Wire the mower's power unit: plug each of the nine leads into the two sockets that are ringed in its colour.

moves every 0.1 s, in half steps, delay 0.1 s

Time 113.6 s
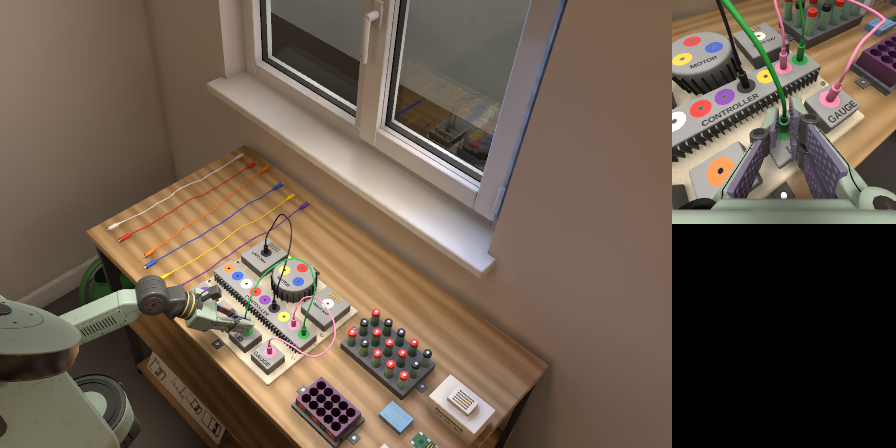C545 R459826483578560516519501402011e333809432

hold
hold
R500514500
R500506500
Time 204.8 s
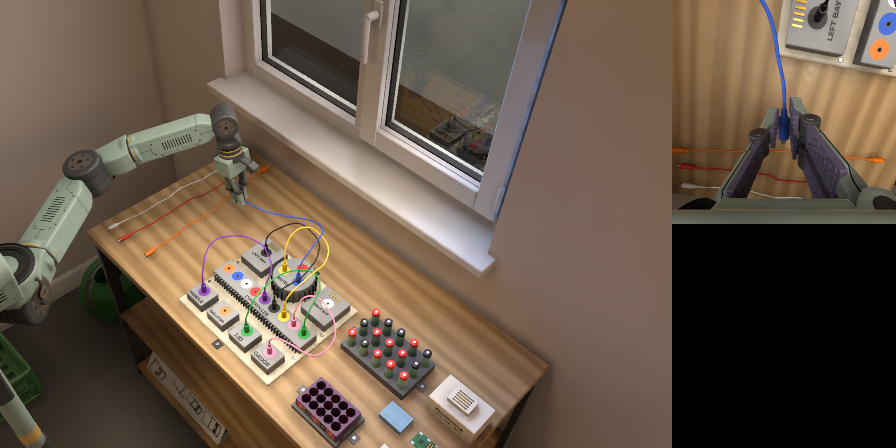C545 R447810579511599492443500418012e358770550

R499470488496488496500
R500436474495474490500
R499410464493464485500
R499400458491458481500
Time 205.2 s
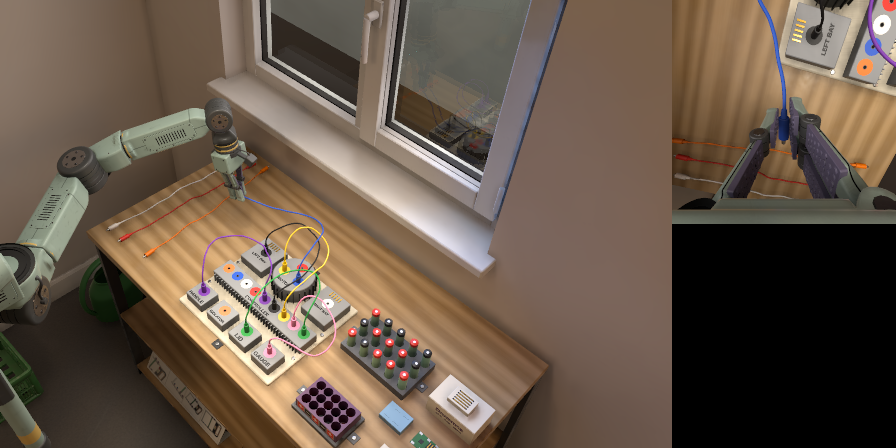C545 R446799574519598492458500409012e353765550

R499396454491454479500
R498396448493452479500
R497410436496446476500
R497428424498438472500
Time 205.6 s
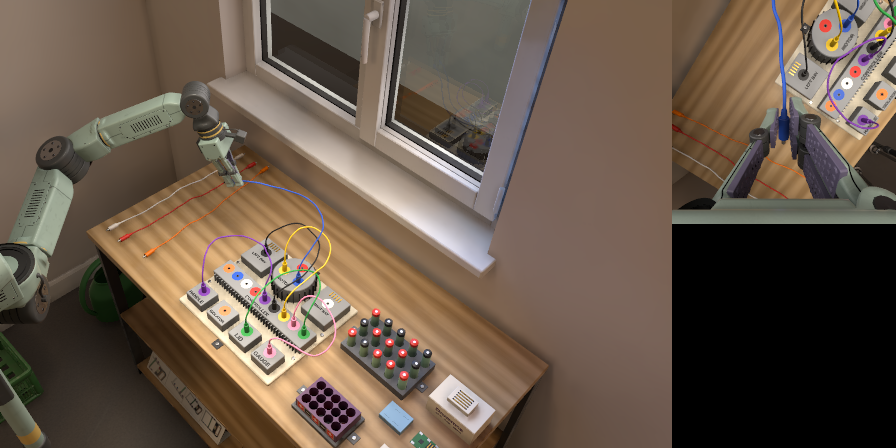C545 R446779565535594496488501401012e346759550

R498456414502436470500
R499480408504436472500e443462482
R497498404506436472500e469472486
R497508402510436473500e508490497
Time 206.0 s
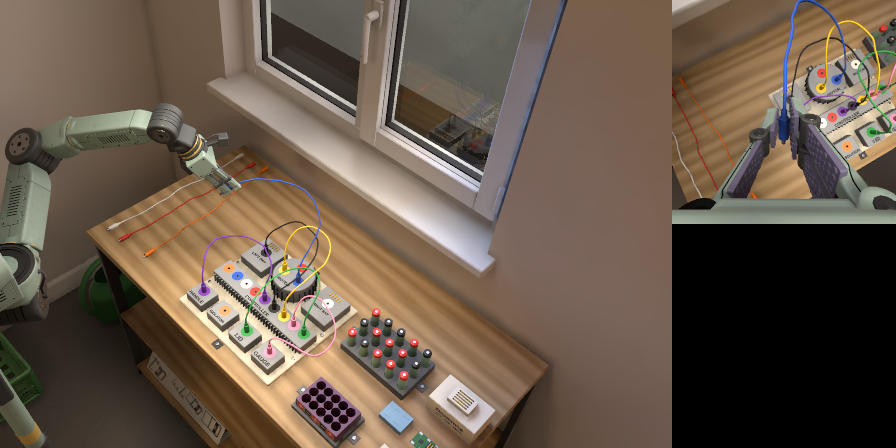C545 R445771543551582524541501409012e330749546

R500532410514436475500e548492501
R502560420516438477500e582496504
R500586440515450483500e588498500
R501604462513462487500e584500496
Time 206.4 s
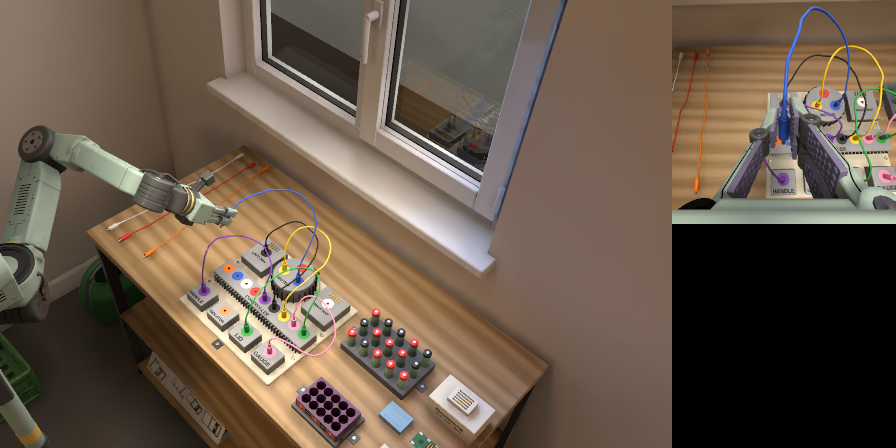C545 R445780527548570552573501431012e340748546

R500618474511466491500
R501620480509472493500
R503622490506482496500
R506614504502490498500
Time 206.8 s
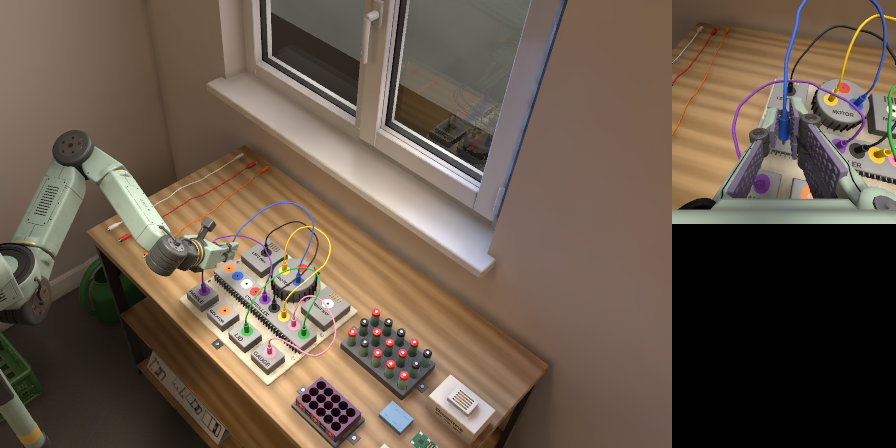C545 R446809522539562569587501451012e363752545

R516592529500494498500
R527560550
R525532550
R519514539
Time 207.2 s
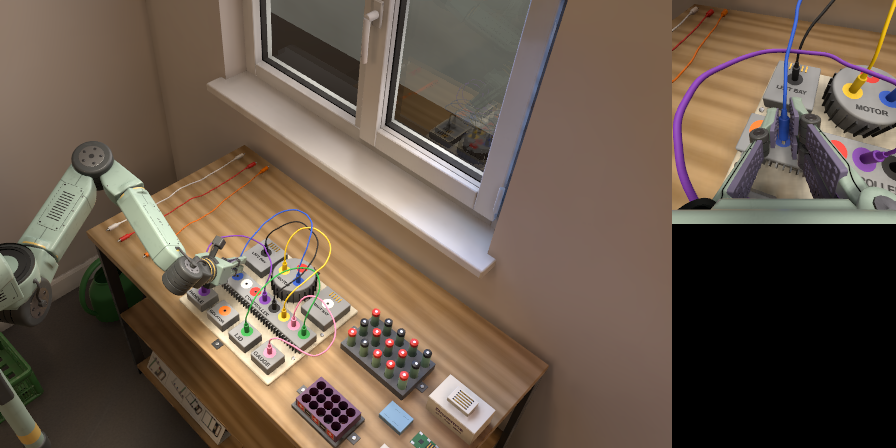C545 R450823529537561570588500453012e366759546

R510502523
hold
hold
hold
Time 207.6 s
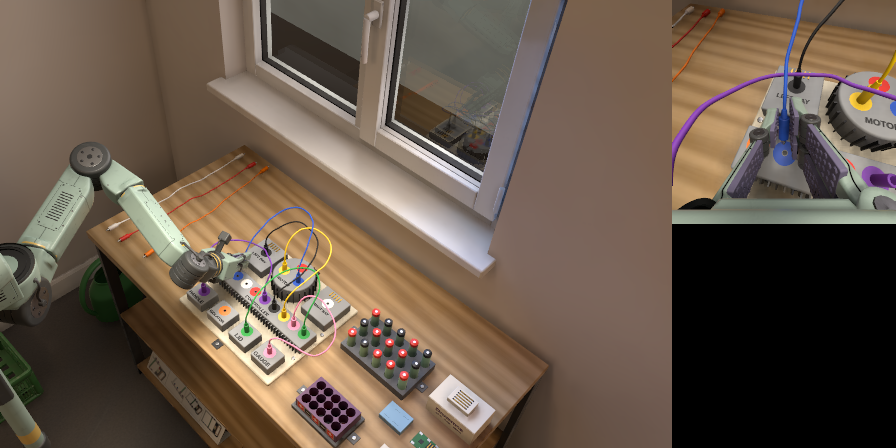C545 R452824533537561570588500453012e364761547

hold
hold
hold
R502498500
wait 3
R498510496
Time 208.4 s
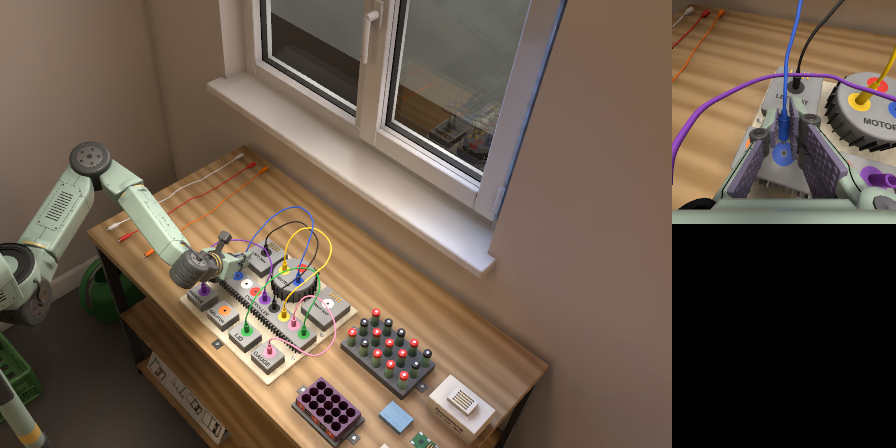C545 R452824533537561570588500453012e364760547

R497520492
R497518492
R496510494
R496506494
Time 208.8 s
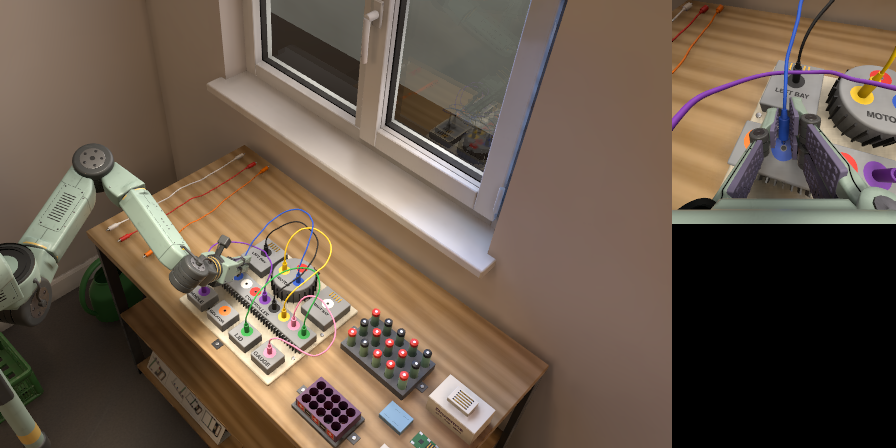C545 R451826532537561570588500453012e365762547

R497508492
R497506492498500502500
R495502492
R493502489
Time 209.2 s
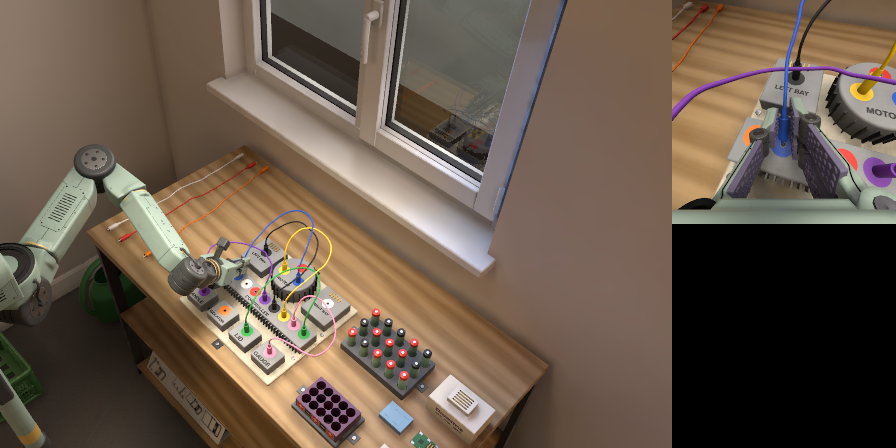C545 R451827531537561570588500453012e366762547

R493502487
R491502485
R491502485498500502497
R491504485
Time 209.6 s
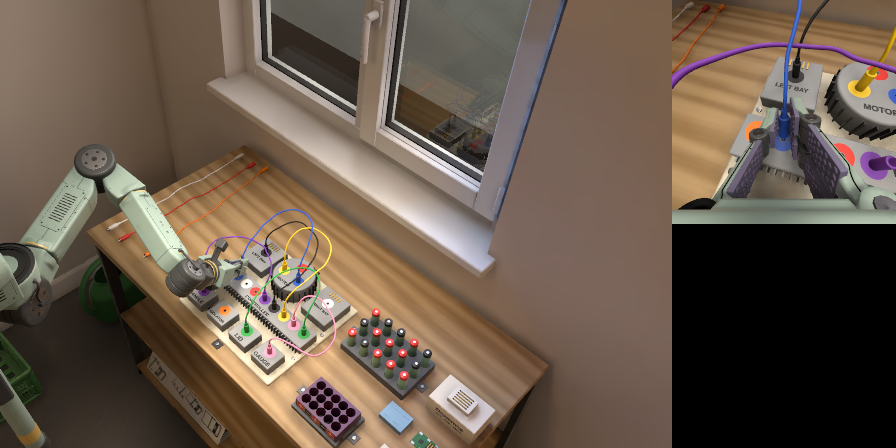C545 R450826528538561570588500453012e366762547

R493506487
hold
hold
hold
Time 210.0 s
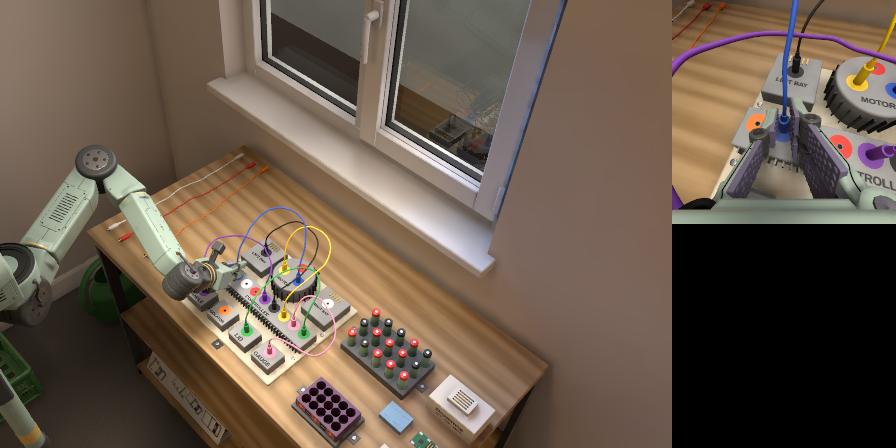C545 R449826527537561570588500453012e367762547

hold
hold
hold
hold
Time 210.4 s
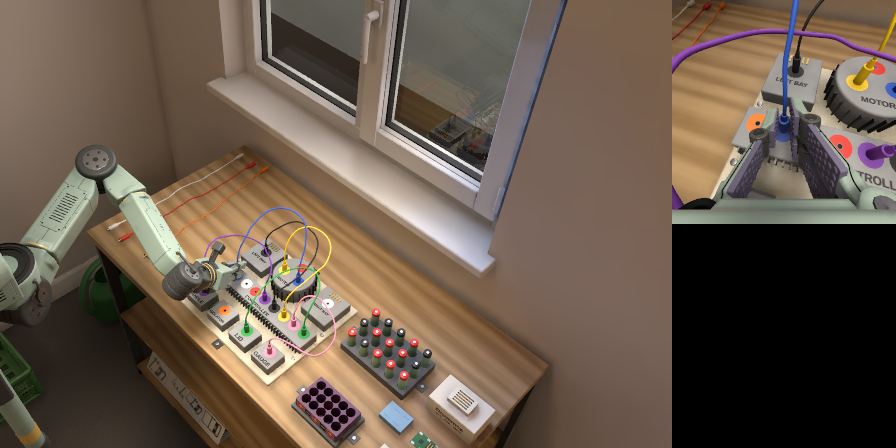C545 R449826527537561570588500453012e367762547

R498506498498500502494
R500506500498500502494
R500506500498500502494
hold
R500508500
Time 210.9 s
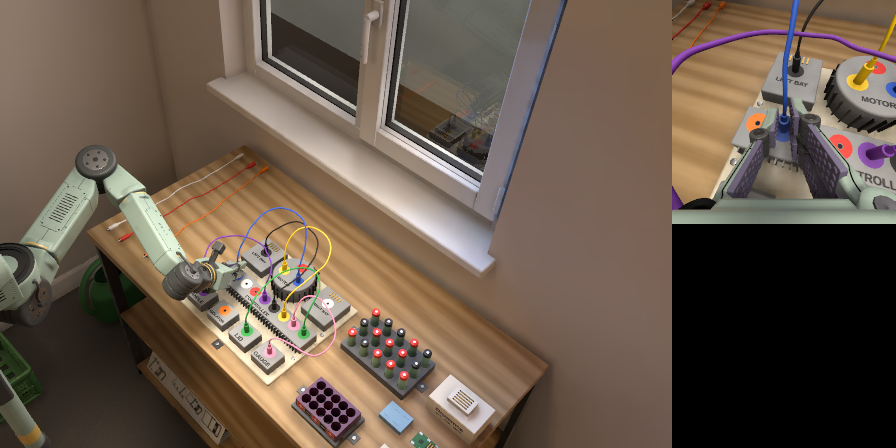C545 R449826527537561570588500453012e367762547

R500510500
R500514500
R500518500
R500520500
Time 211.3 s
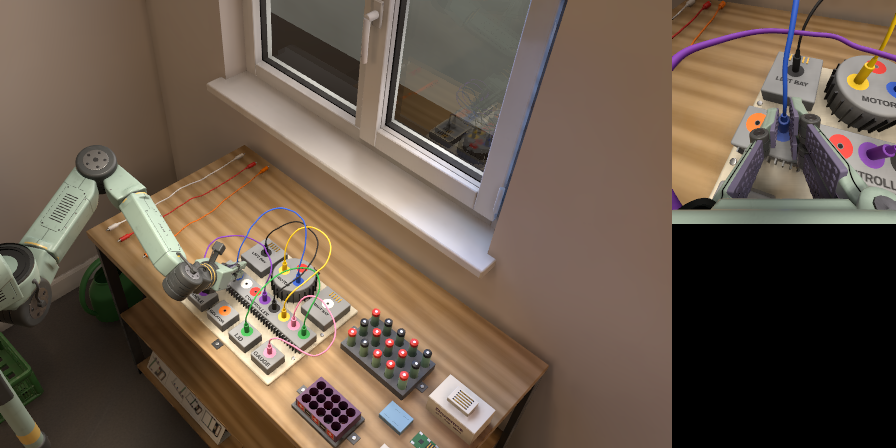C545 R449827527537561570588500453011e367763547

R500520500
R500518500
R500520500
R500514500e498496500
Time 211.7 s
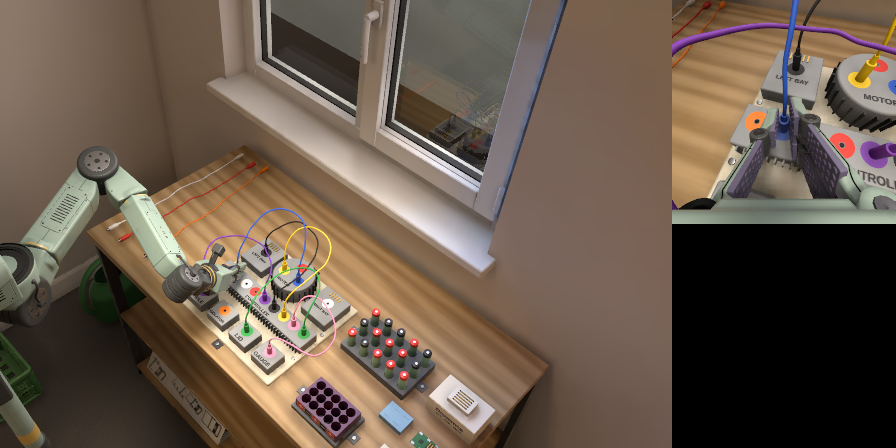C545 R449828527537560571588499453011e368764547

R500506500
R500502500
R500500500
hold
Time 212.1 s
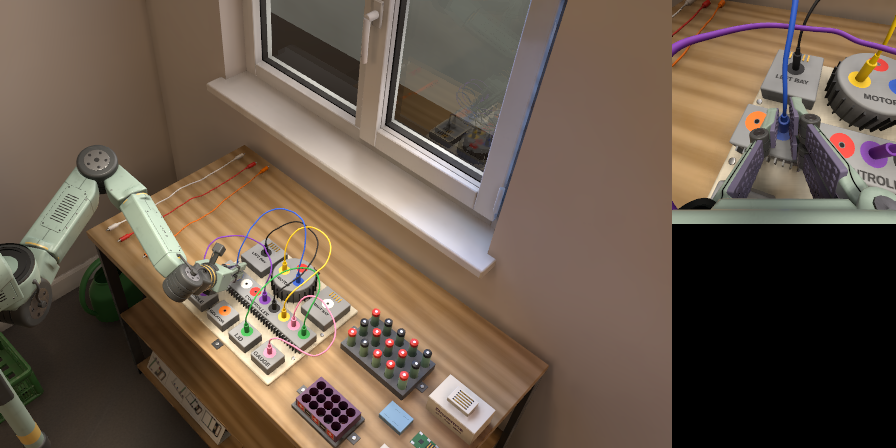C545 R449828527537561570588500453011e367762547

hold
R500500500500500500511
hold
hold
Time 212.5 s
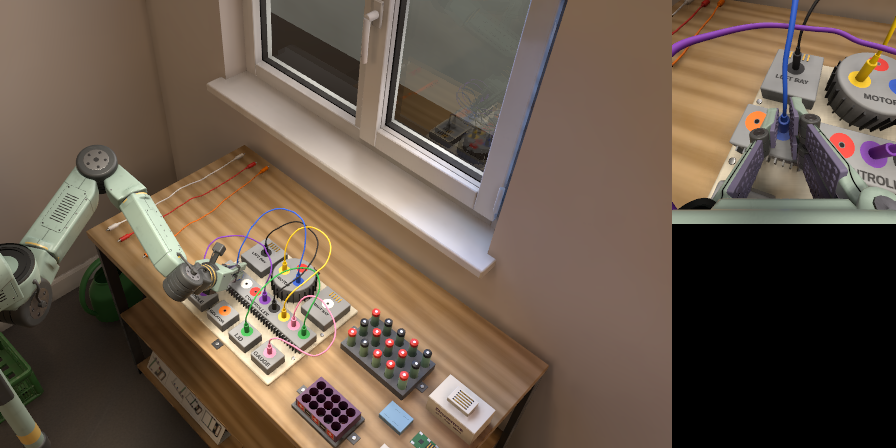C545 R449828527537561570588500453013e367762547

hold
hold
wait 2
R489476483500500500505
R478448466498500500500
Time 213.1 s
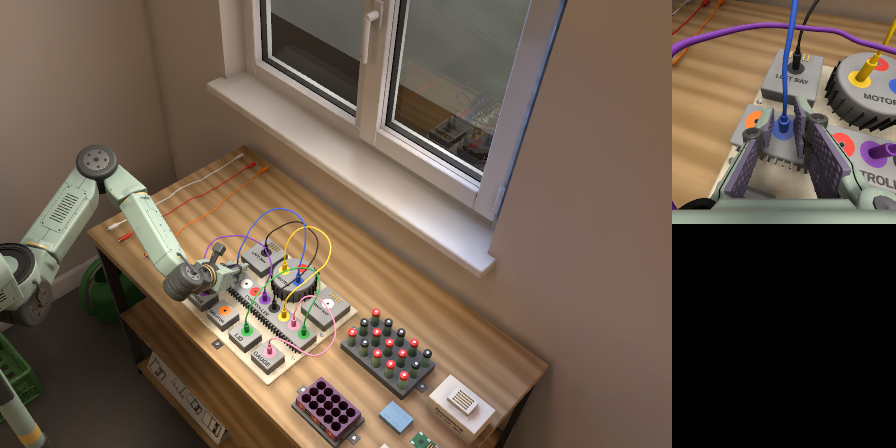C545 R449828527537562570588500453023e367762547

R473422462496500502500
R474408470494500504500
R477396486492502505500
R478392502487502507500
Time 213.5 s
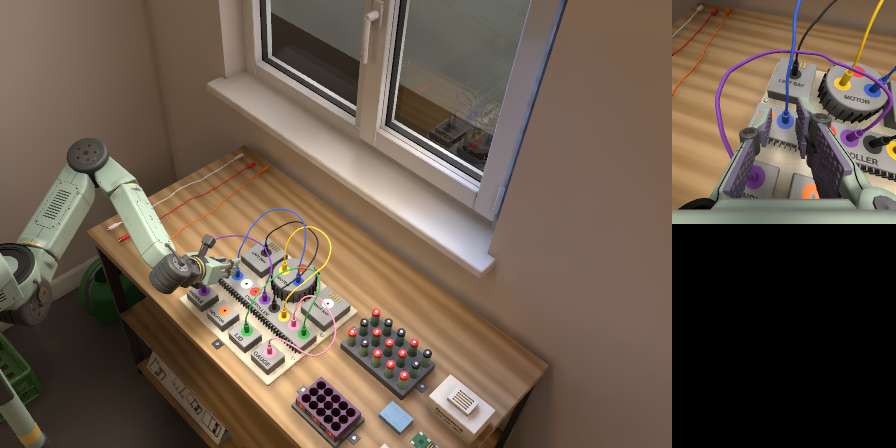C545 R443810519537565567588499453028e361753546

R469392516483504511500
R458404527481504513500
R439432544477504514500
R422462557473506516500
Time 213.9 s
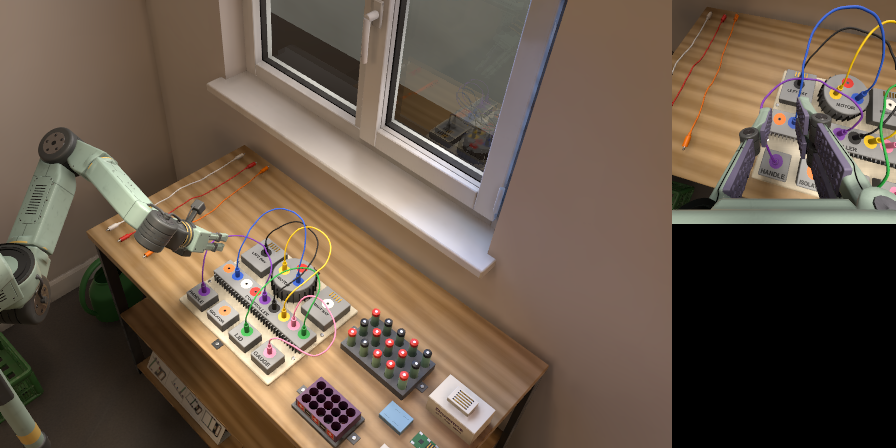C545 R437790522534574559587500451028e349749546

R412498560471506518500e373528503
R412526560471506518500e380534495
R418550554473506518500
R424568551473506518500e413546490
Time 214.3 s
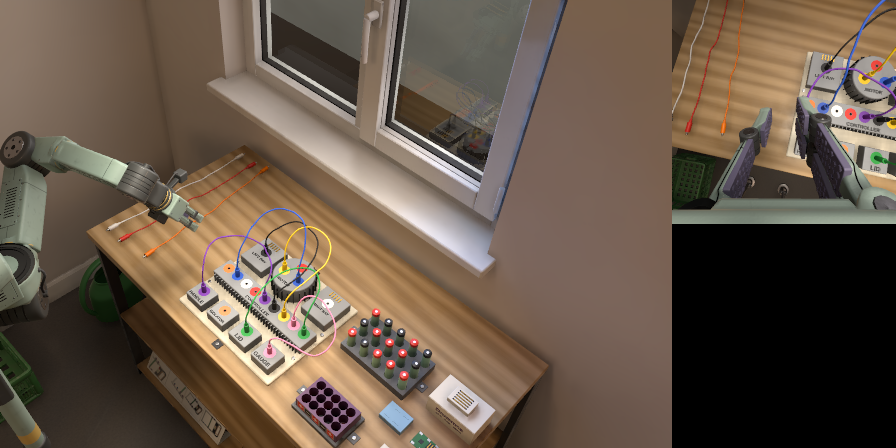C545 R419788534526588541585500447028e324755547

R430578547475504518500e421528482
R433578545477504516500
R435580543477504516500
R437582544477506516500
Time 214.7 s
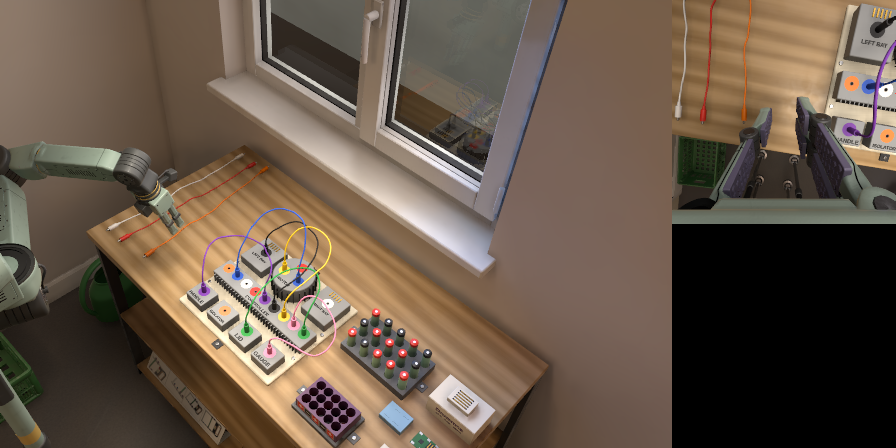C545 R404804544516596522582500443028e307765544

R437584542479506517500
R441582538481504517500
R454580531485502513500
R468572522489502509500
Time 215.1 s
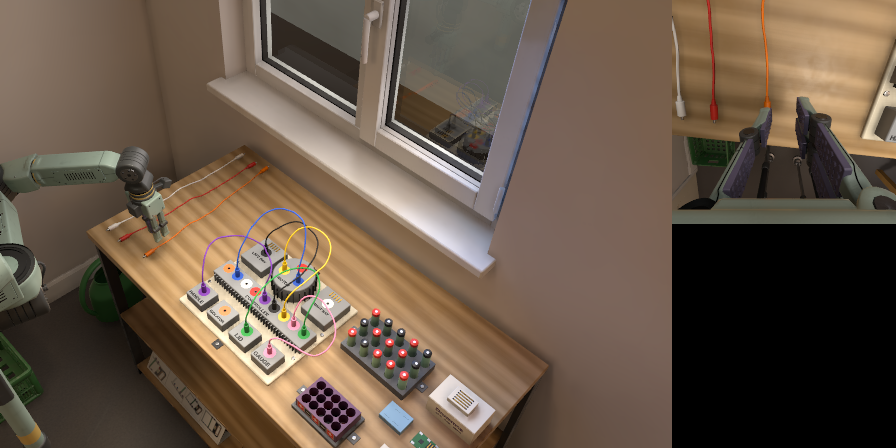C545 R389824554503600504580500440028e298778542

R481560511
R492540505500500502500
R498522500
hold
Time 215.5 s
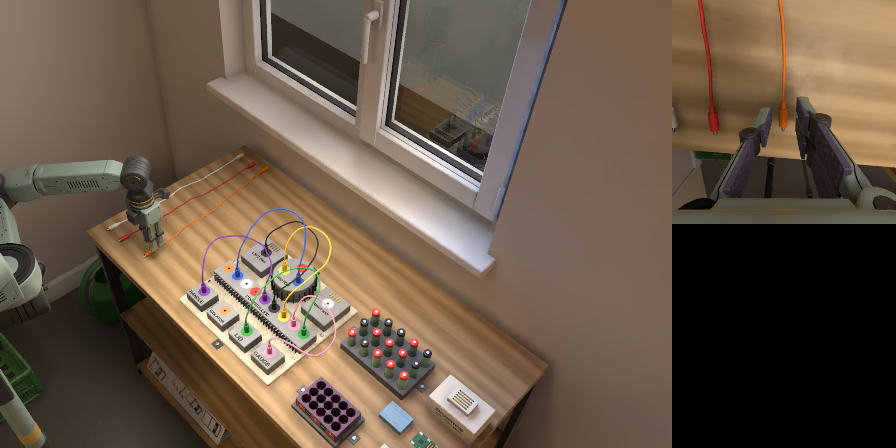C545 R386835556500600500579500439028e297782541

hold
R500498500
R500500500500500500494
R500510500
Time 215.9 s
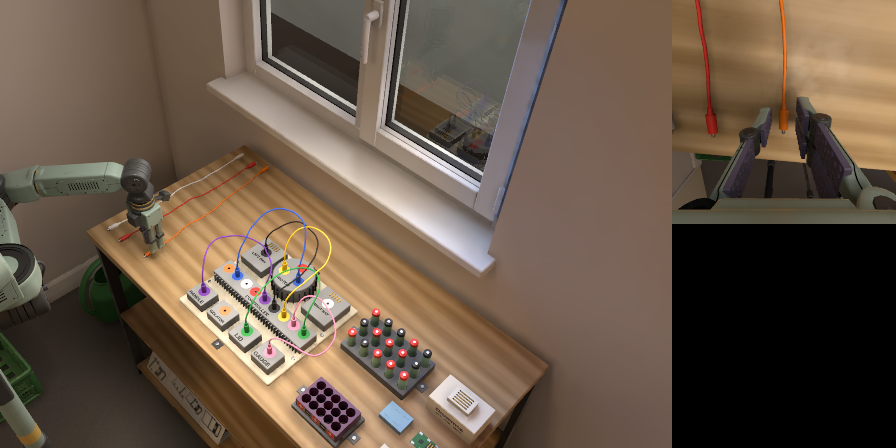C545 R386836556500600500579500439027e297782541

R500520500
R498524500500502500500
R498522500
R500516500
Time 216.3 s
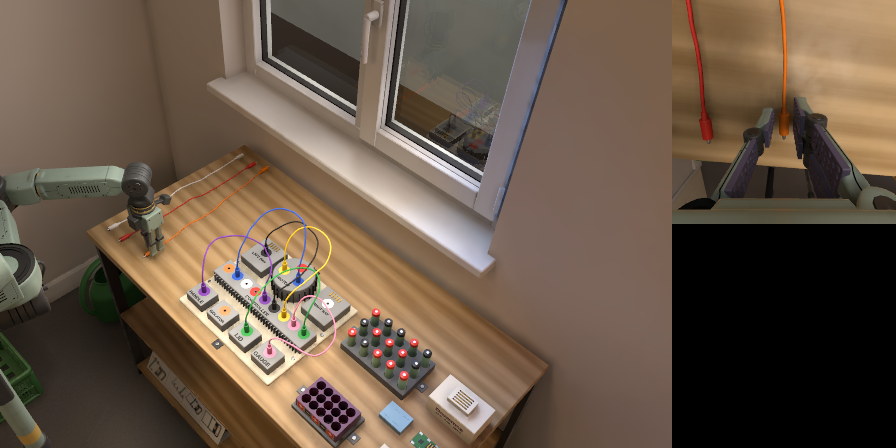C545 R385840556500600500579500439022e297784541

R500510500
hold
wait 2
R500500500500500500488
hold
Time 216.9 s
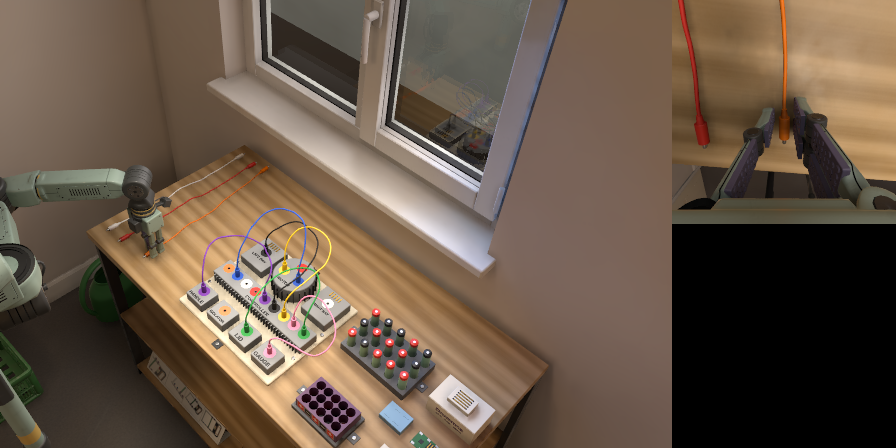C545 R385841556500600500579500439022e296785541

hold
hold
hold
hold
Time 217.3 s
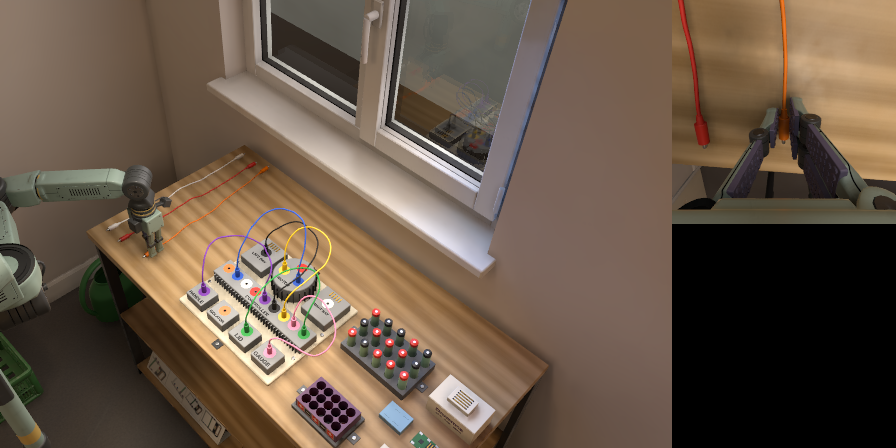C545 R385841556500600500579500439012e296785541

R500500500500500500497
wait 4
R508468501
R516432497502498498500e514472507
R527412482509498493500e514464507
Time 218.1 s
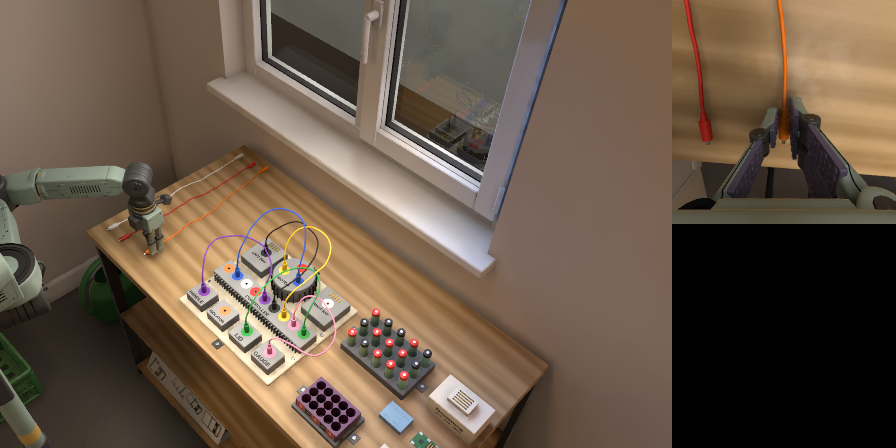C545 R387837556500600500579500439012e297784541

R537406463513498489500e514456505
R546402449517496487500e524450508
R548408443519494487500
R550406439519494485500
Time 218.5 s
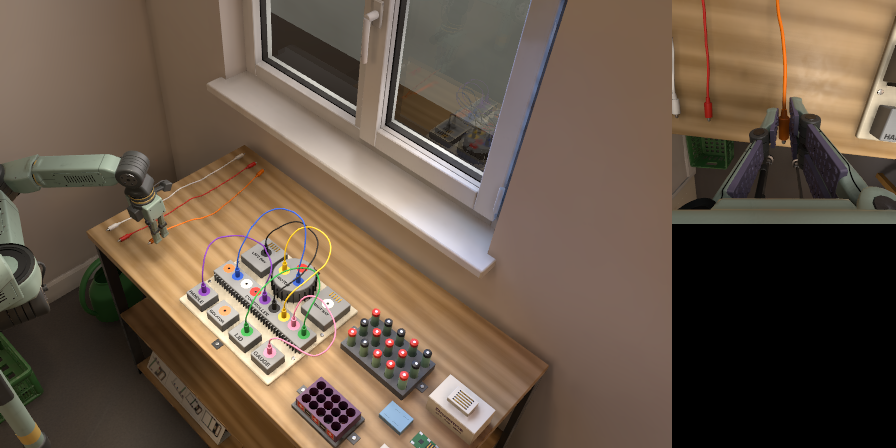C545 R396814546509599514581500441012e302771543

R550412439519496485500
R550414439519496487500
R553414438519496487500
R557424430521496485500
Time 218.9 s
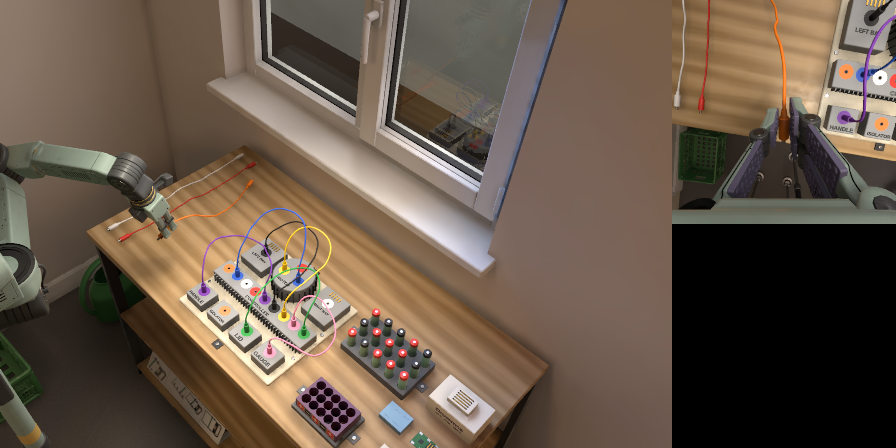C545 R406797535517595527583501444012e309760544

R564438422523496484500
R570460415523496484500e601434495
R575478409523494484500e629452497
R574494411523494484500e649470493
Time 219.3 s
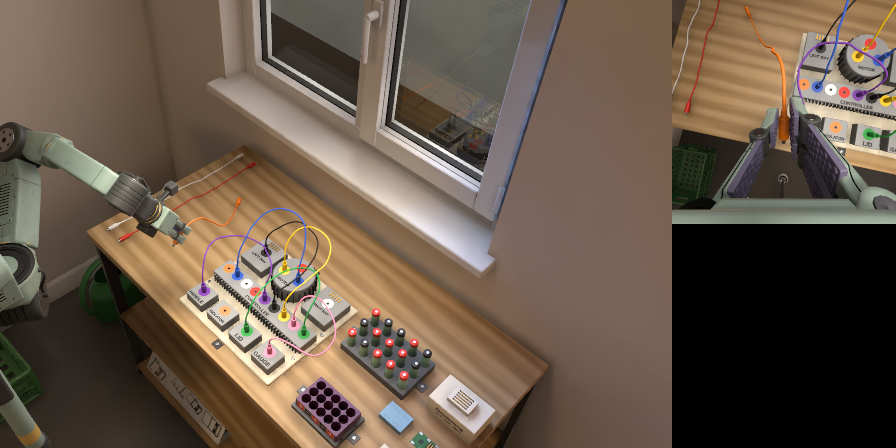C545 R420785517526586543585501447012e327744543

R574506411525494484500e658470477
R568530417525494484500e663484465
R560556424525496484500e652486451
R544586445523496486500e628492447
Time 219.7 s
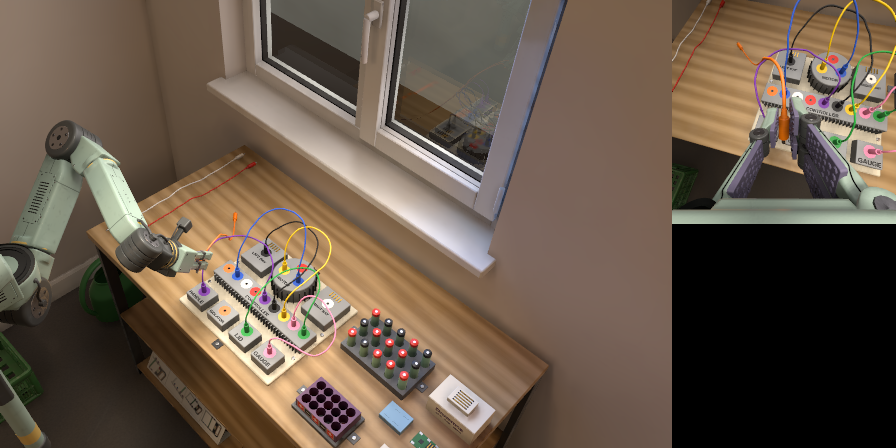C545 R435789498533573560587500451012e361737538

R526606468519498489500e606512453
R515618487513498493500
R512614505
R518594529500500498500
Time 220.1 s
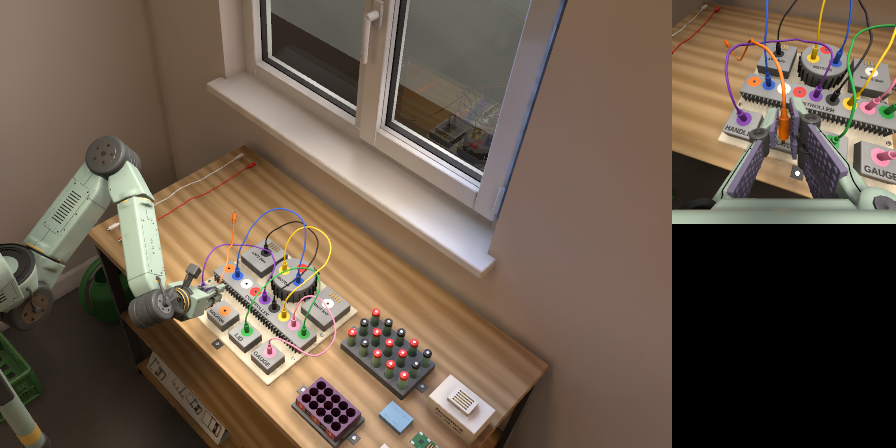C545 R442815493536561570589500454012e389742528

R527560550
R524534552
R519514541
R510504523
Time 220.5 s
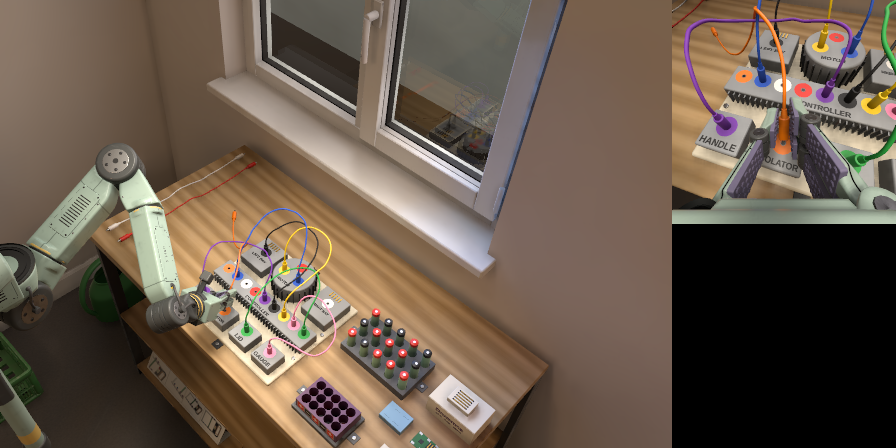C545 R446823502537561570589500454012e388746531

R503500508
hold
hold
hold
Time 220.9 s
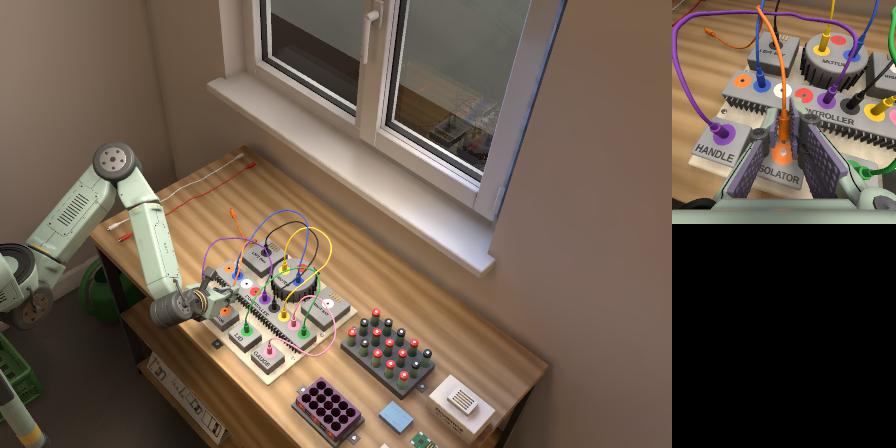C545 R447824503537562570588500453012e386746532

hold
hold
hold
hold
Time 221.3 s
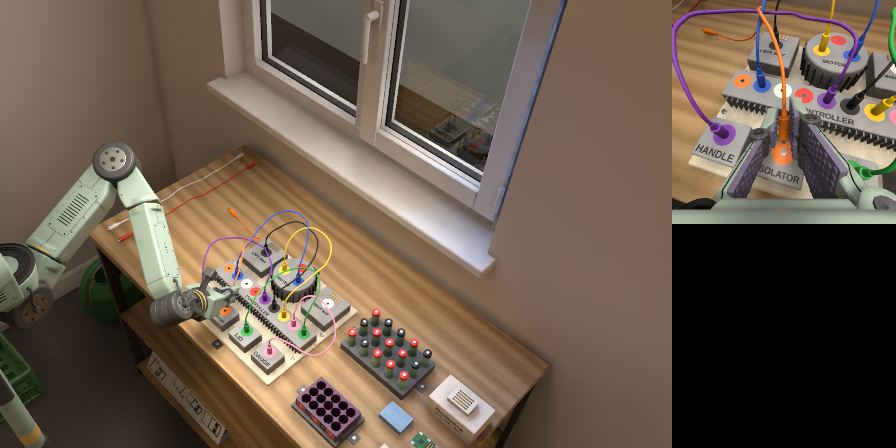C545 R447823504537562570588500453012e386746532

hold
R498510496
R496518494
R496516494
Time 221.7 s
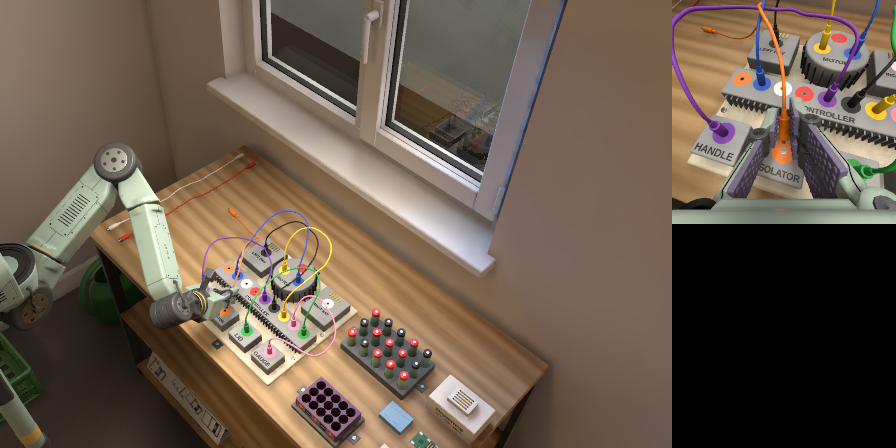C545 R447825503537562570588500453012e386747532

R496510494
R496506494
R495506492
R495506492
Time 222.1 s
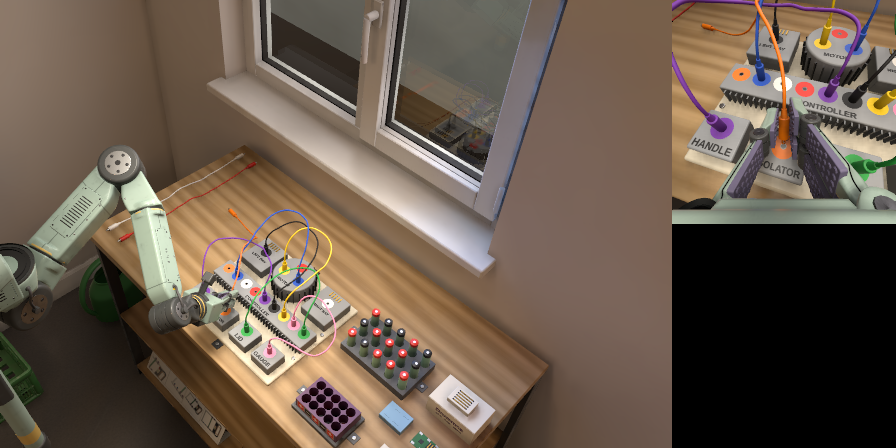C545 R446827502537561570588499453012e388749532

R495502492500500502500
R493500489
R491500485
R491500485
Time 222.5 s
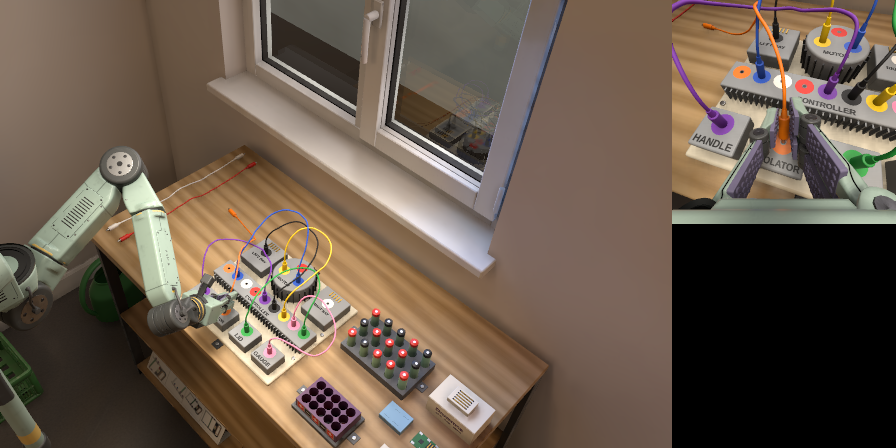C545 R446826500537560570589499454012e389749531

R491502483
R491504485
R491506487
R495506492
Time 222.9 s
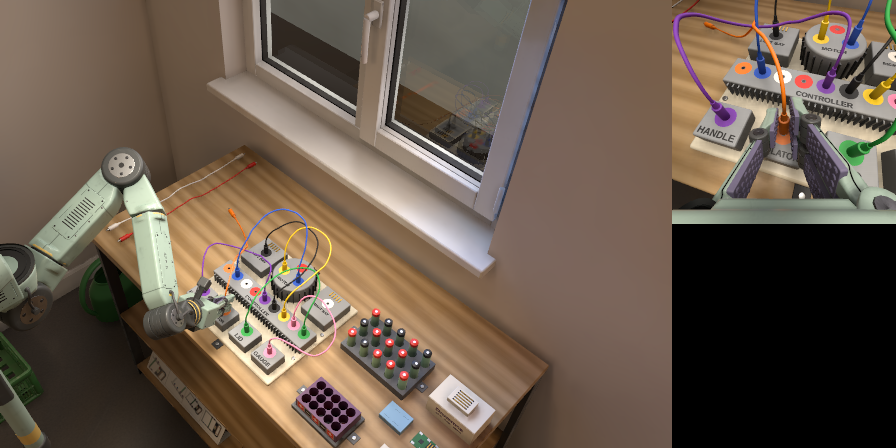C545 R444826498537561570588500453012e391749530

hold
hold
hold
hold
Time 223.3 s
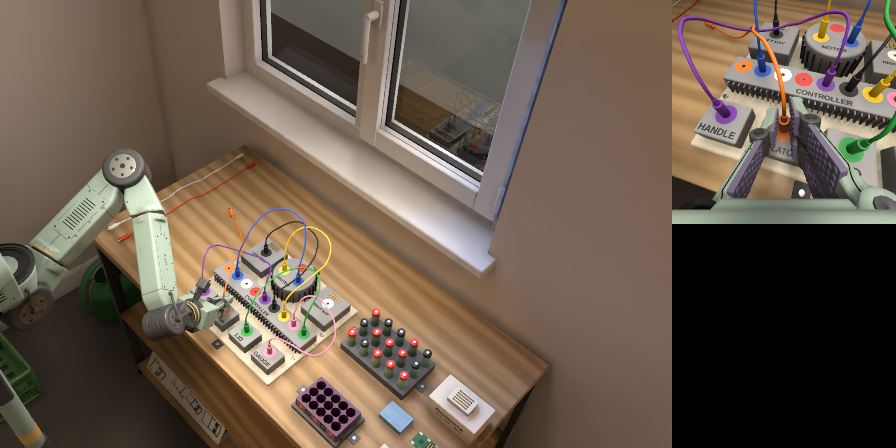C545 R444826497537561570589500453012e391749530

R498504498498500502494
R498506500498500502494
R500506500498500502494
hold
hold
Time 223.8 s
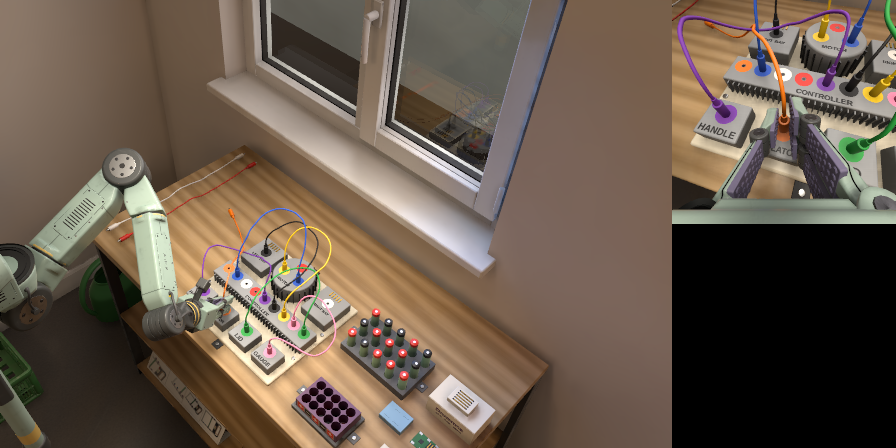C545 R444826497537561570589500454012e391749530

R498508500
R498512500
R498516500
R500520500
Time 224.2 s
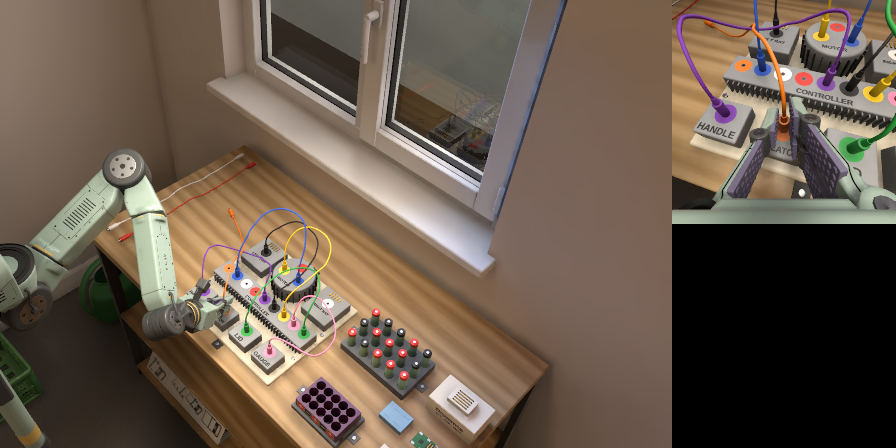C545 R444826497537561570589500454011e391749530

R500522500
R500518500
R500518500
hold
R500510500
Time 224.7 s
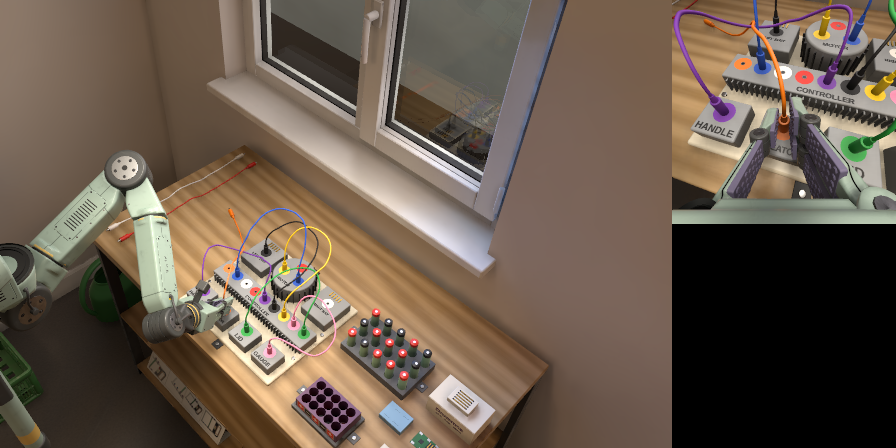C545 R444827497537560571589500454011e392750530

R500502500
R498500500
hold
hold
